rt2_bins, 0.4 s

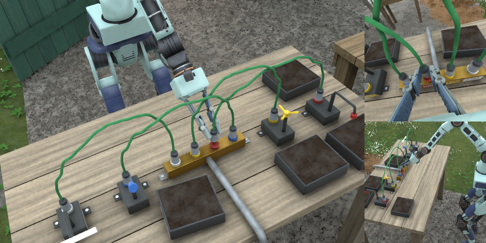R 736 37 102, 75 5 -66, 7 -100 0, 23. Base. Camera 1409 -306 900, -66 25 -71, 43 90 -9

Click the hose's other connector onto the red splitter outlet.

0 128 128 116 128 128 128 254 128 128 128
